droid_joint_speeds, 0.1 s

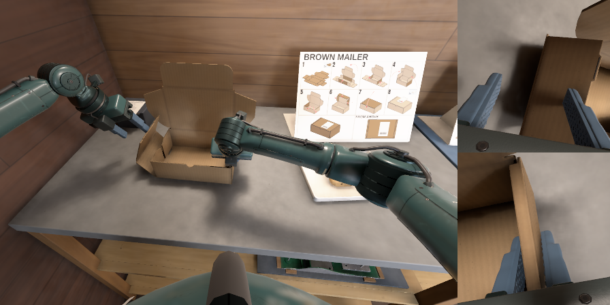R joints 68 13 -81 83 38 -82 75, 570 -12 24, 52 -4 -85, -8 -100 -1, 18. L joints 71 53 -65 84 84 -72 28, 586 280 118, 35 -30 -89, -5 -95 30, 67. Torso joints 402. Base. Head 0 43. Camera 110 0 475, 73 0 -68, 0 -100 0

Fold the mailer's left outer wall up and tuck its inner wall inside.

[0.00, 0.00, 0.00, 0.00, 0.00, 0.00, 0.00, 0.84, -0.19, 0.08, -0.03, 0.46, -0.46, 0.44, 0.49, 0.24, 0.000, 0.000, 0.000, 0.00, 0.00, 0.00]
